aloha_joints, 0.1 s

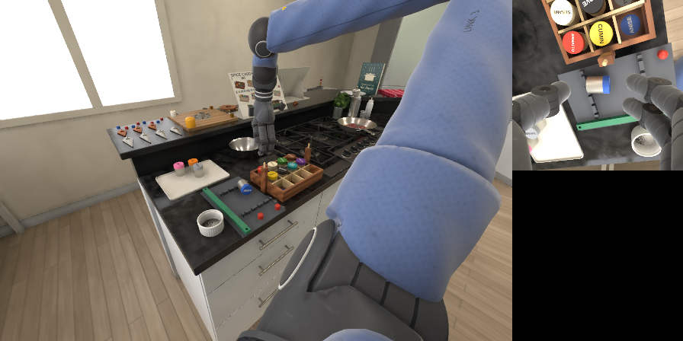R joints 18 134 -22 121 -64 27 -26, 449 -700 230, 10 -11 -99, -76 64 -15, 62, tips 0 -43 177, 15 42 178, -15 41 178. Torso joints 625. Base. Head -59 31. Camera 99 -85 543, 44 -73 -52, -86 -52 0
[0.322, 2.337, -0.388, 2.110, -1.121, 0.475, -0.453, 0.41, 0.000, -0.043, 0.177, 0.015, 0.042, 0.178, -0.015, 0.041, 0.178, 0.625, 0.000, 0.000, 0.000, -1.027, 0.544]

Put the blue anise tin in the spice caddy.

[0.327, 2.344, -0.390, 2.169, -1.075, 0.381, -0.657, 0.41, 0.000, -0.043, 0.177, 0.015, 0.042, 0.178, -0.015, 0.042, 0.178, 0.625, 0.000, 0.000, 0.000, -1.027, 0.544]
